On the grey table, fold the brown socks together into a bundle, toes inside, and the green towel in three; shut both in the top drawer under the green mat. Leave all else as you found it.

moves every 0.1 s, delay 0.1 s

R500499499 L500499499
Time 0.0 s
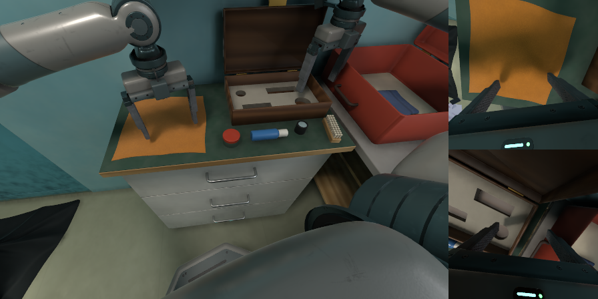C553 R578589385500600500590500544128e638535326 L464596341500600500590500544128e391540300 E474552

E490494
L500499499 E465481
E431462
E400445
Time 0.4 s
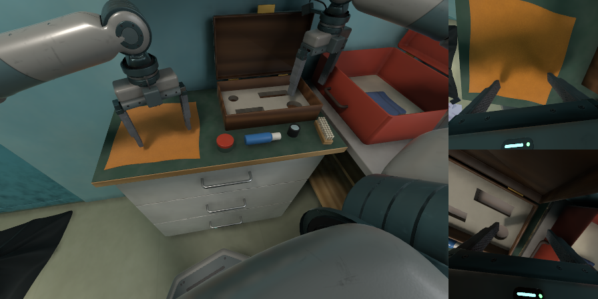C550 R566590390500600500586500550128e630536335 L456597338500600500586500550128e387541291 E470550

E381434
E380433
E397442
R500498498 E429461
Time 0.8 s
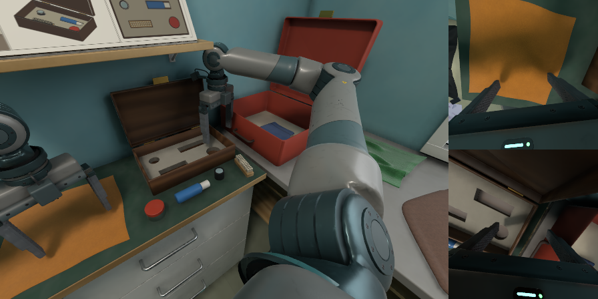C534 R477597397500600500549500587128e559542382 L408604297500600500549500587128e372547221 E440533

hold
hold
hold
hold
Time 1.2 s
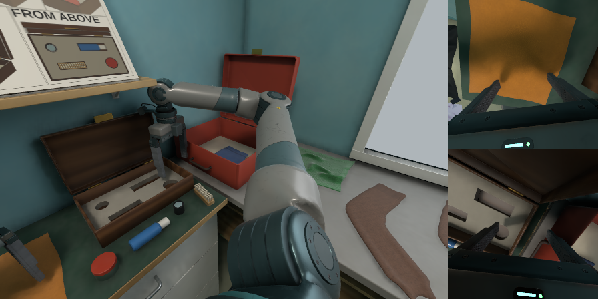C529 R455598392500600500537500593128e539544388 L400605283500600500537500593128e374549203 E432529

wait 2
R501493498497500503471 L505496490
R501486498494500505460 L510492480500500500493
R504476499493500507460 L515487467
R508468500493500506460 L517483456500500500470
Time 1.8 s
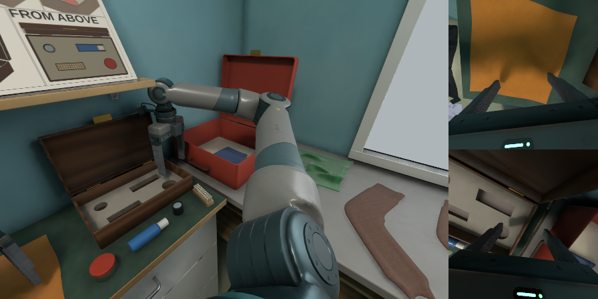C529 R454596391497600496537505593084e540545388 L401604280500600500537500593121e373548199 E432529

R513462502495500505466 L516479443
R518460505 L513476432500500500476
R526464509500500504500 L510474426
R534471513502500506500 L509475427500500500490
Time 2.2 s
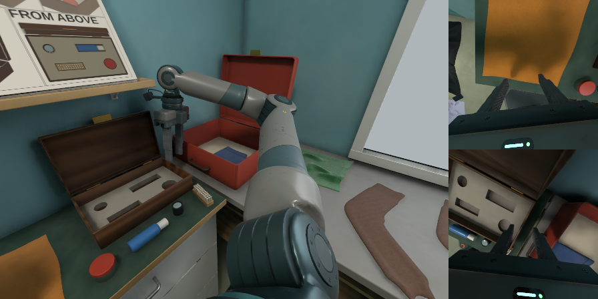C529 R457586392492599491537511592050e543546387 L406599266500600500537500593070e371545189 E432529

R536481515503501507500 L507479438
R533488514503501506500 L506484453499500499500e502484457
R522494509 L503490470e503486473
L502495484
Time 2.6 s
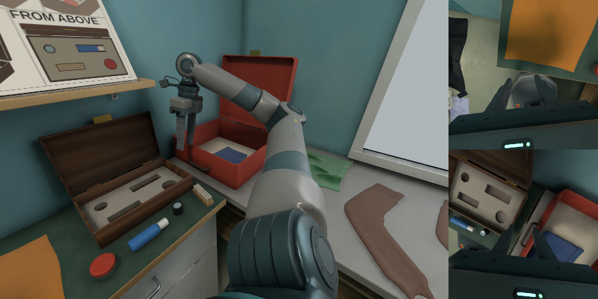C529 R469579397484599493536512592050e552554386 L408591245499600501537499593060e371540169 E432529

hold
hold
hold
hold
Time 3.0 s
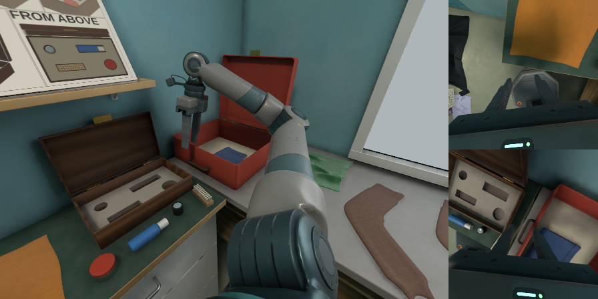C529 R470579398484599494536511592050e553554386 L408591242500600500537500593060e371539167 E432529

hold
R501498498
R501497498 L501499498
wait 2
R501498498
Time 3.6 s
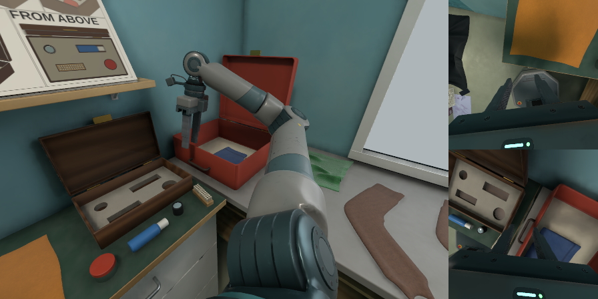C529 R471578398484599494536511592050e553554386 L408591242500600500537500593060e371539167 E432529

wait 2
L500498499
R501496499 L500496499
R500492499e500494500 L500492499e500493501
R500487499e500488500 L501488499e500488501
R500482499e500482500 L501483499e500483501
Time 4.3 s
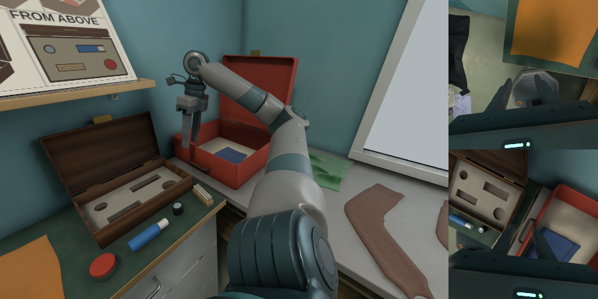C529 R471578398484599494536512592050e553553386 L408590242500600500537500593060e371537167 E432529

R501477499e500478500 L501478498e500479501
R501473499e500474500 L501474498e500475501
R501468499e500471500 L500469499e500471501
R500464498e499468500 L500465499e500468501
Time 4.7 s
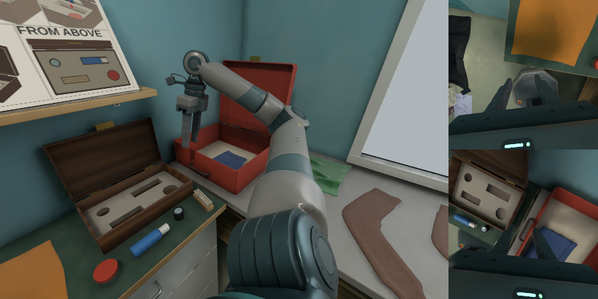C529 R471578398484599494536511592050e553553386 L409590242500600500537500593060e371537167 E432529

R500463498e498466500 L500463499e501467501
R500466499e499468500 L501466499e500469501
R501468499e500470500 L501469499e500470501
R501470499e500471500 L501471499e500472502
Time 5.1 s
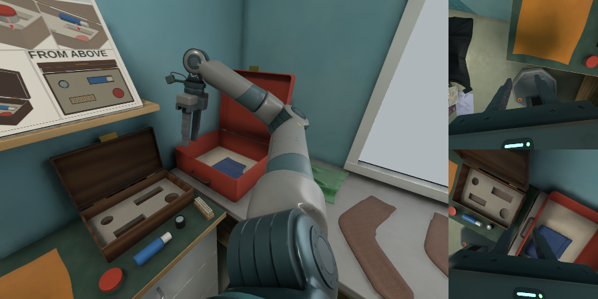C529 R471577398484599494536511592050e552554386 L408589242500600500537500593060e371537167 E432529

R501470499e500471500 L501470499e500472501
R500471499e500471500 L500471498e500473501
R500470499e500471500 L500471498e500472501
R500469498e500470500 L500470498e500471501
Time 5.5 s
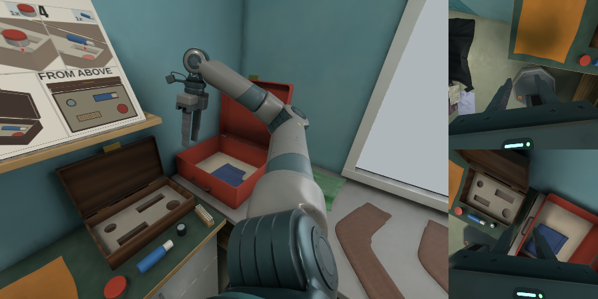C529 R471577398484599494536512592050e553554386 L409589242500600500537500593060e371537167 E432529

R501468498e500469500 L501469499e500470502
R501467498e500468500 L501467499e500469502
R501468499e500469500 L501469499e500470502
R500468499e500469500 L501469499e500470501
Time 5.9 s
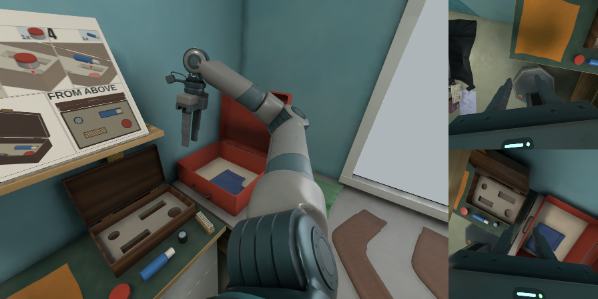C529 R471577398484599494536511592050e553554386 L409589242500600500537500593060e371537167 E432529

R500469499e500470500 L500470499e500471501
R500468499e499470500 L500469499e500471501
R501470498e500471500 L500470498e500472501
R501469498e500470500 L501470498e500472501
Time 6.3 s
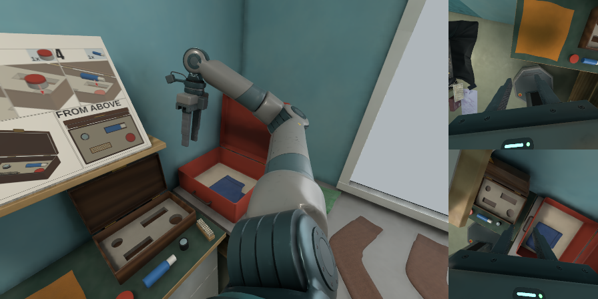C529 R471576398484599494536512592050e553553386 L408589242500600500537500593060e371537167 E432529

R501470498e500471500 L501471498e500472501
R500471499e500471500 L501472499e500473502
R500471499e500472500 L501472499e500473502
R500472499e500472500 L500473499e500474502
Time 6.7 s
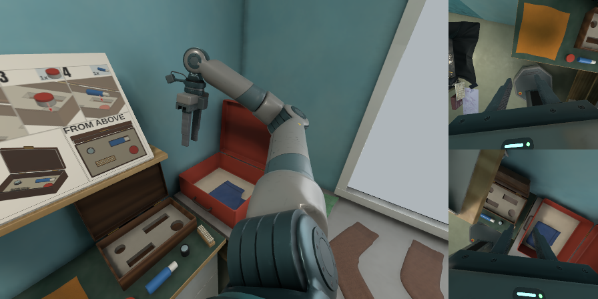C529 R471576398484599494536511592050e553552386 L409589242500600500537500593060e371536167 E432529

R501471499e500472500 L500472499e500473501
R501471498e500472500 L501472498e500473501
R501470498e500472500 L501471498e500473501
R501471498e500472500 L501471498e500473501
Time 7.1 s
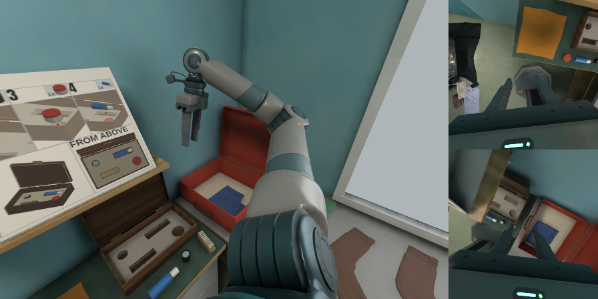C529 R471576398484599494536511592050e553552386 L409589242500600500537500593060e372536167 E432529

R501471498e500472500 L501472499e500473502
R500471499e500472500 L500472499e500473502
R500471499e500472500 L500472499e500473502
R500471499e500471500 L501471498e500473501
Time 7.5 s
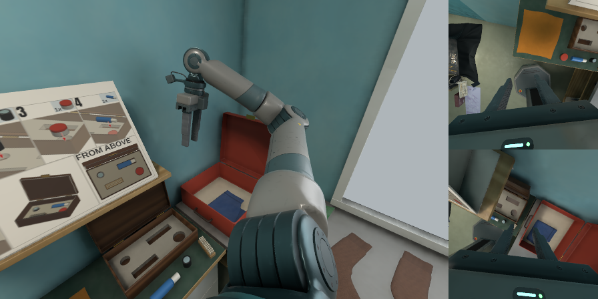C529 R471576398484599494536511592050e553553386 L409589242500600500537500593060e372537167 E432529

R501472498e500472500 L501472498e499474501
R501475498e501473500 L501475498e499475501
R501479498e502477500 L501480498e499479501
R501484498e501482500 L501485499
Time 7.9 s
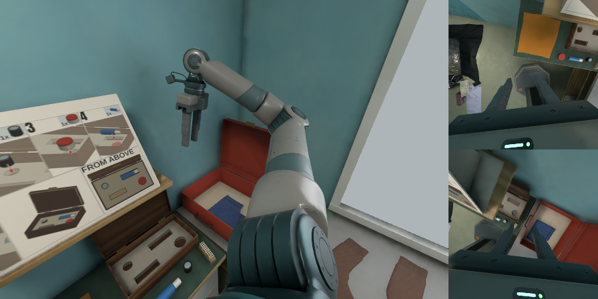C529 R471577398484599494536511592050e553554386 L409589242500600500537500593060e371537167 E432529

R501489498e500489500 L501490499
hold
hold
L500498498
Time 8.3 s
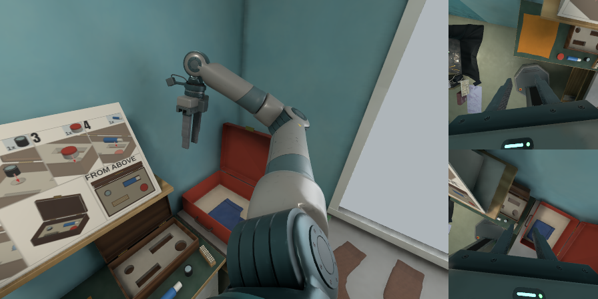C529 R471578398484599494536511592050e553555386 L409591242500600500537500593060e371538167 E432529

hold
hold
B499500498
B496498491
R501498499 B491496480
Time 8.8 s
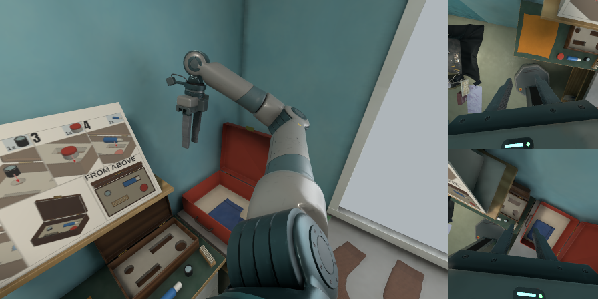C529 R471578398484599494536511592050e555554386 L409591242500600500537500593060e372538168 E432529

R503498500500500501500 B485493469
B480491459
B476489449
B472488441
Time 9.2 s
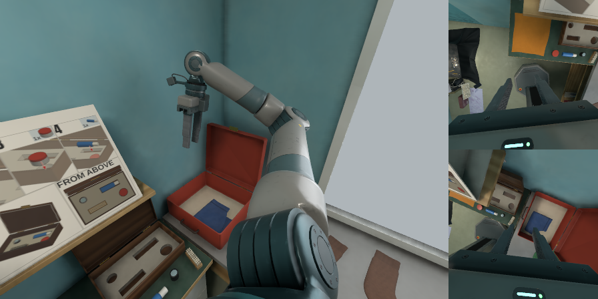C529 R472578398484599494536511592050e555555386 L409591242501600500537500593060e373538167 E432529

B469487434
B466486428
B464485423
B462484420
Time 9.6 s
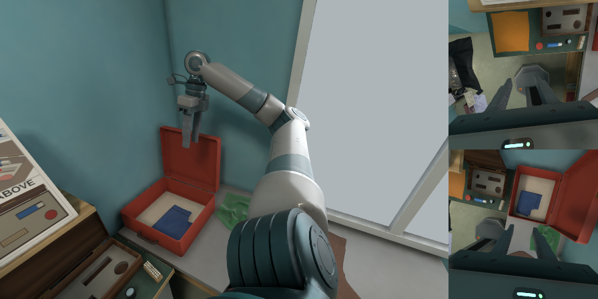C529 R471578398484599494536512592050e561555384 L409591242501600500537500593060e373538171 E432529

B461484418
B461485419
B463485421
B465486425
